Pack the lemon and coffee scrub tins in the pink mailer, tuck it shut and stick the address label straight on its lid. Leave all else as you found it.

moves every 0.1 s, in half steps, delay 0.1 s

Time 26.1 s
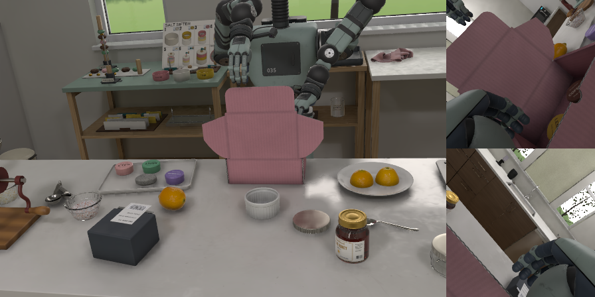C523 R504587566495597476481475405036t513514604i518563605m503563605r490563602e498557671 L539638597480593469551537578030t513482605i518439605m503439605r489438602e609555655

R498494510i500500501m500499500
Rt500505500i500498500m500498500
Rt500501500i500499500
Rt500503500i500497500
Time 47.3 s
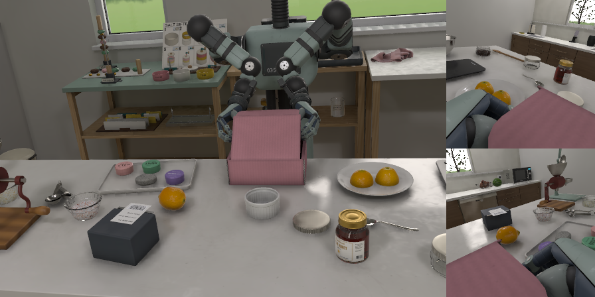C523 R493636593526557422405500468015t513521605i517548607m504550604r489552601e472566669 L542637586450557434420500560003t513472605i518455606m504457605r490455602e581563650

Rt500490500i500519497m500513501r500512500
Rt500490500i501511500m500512500r500512500
Rt500489500i501507502m500512500r500511500
Rt500487500i501507502m500512500r500511500
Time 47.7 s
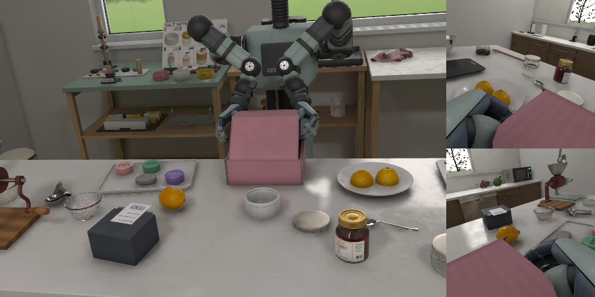C523 R493636593526557422405500468046t512509605i517570604m504566605r489567602e472566669 L541637586450557435420500560003t513471605i518455606m504457605r490455602e581563650

Rt500485499i500508501m500511500r500511500
Rt501484497i500509500m500511500r500511500
Rt501484495i500509500m500511500r500510500
Rt501488496i500507500m500509500r500508500
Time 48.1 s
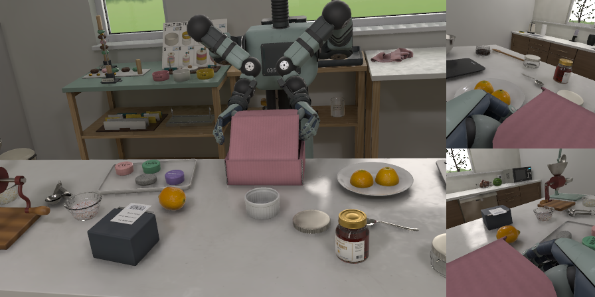C523 R493636593526557422405500468077t513491603i518580605m504580605r489581602e472566669 L541637586450557435420500561003t513471605i518455606m504457605r490455602e581563650

Rt500493497i500505500
hold
R501498506t500501500
R499496529t500506503
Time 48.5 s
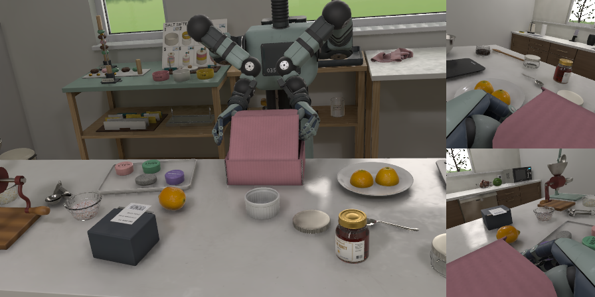C523 R493636593526557422405500468081t513482600i518585605m504587605r489587602e472566669 L541637586450557435420500561003t513471605i518455606m504457605r490455602e581563650

R495494550t500507503e504480509
R480492556t500507503e502468519
R463488551
R450480536503496501500t500503501
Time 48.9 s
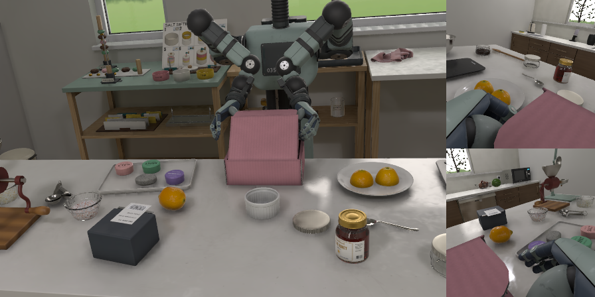C523 R491635602526557422405500468081t513489603i518585606m504587605r489587602e472562671 L541637586450557435420500561002t513471605i518455606m504457605r490455602e581563649

R447474523506492504500
R463468509513486510500
R483462501519478514500
R497456497520474516500
